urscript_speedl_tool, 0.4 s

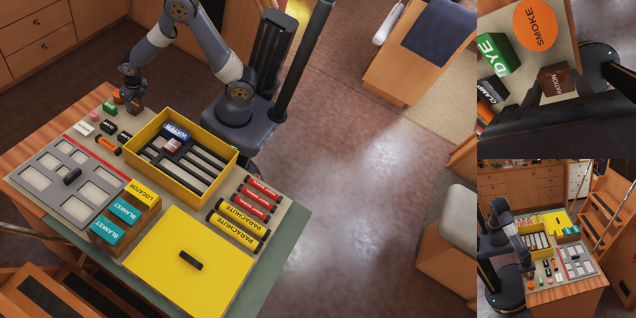R -224 1143 1010, 0 100 0, 53 0 85, 58. Base. Camera 1191, 16 81 56, 98 -19 0

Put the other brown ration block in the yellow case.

speedl(in_tool([-0.012, -0.004, -0.132, 0.00, 0.00, 0.00]), a=5)
rq_move(140)
set_base([0.000, 0.000, 0.000])
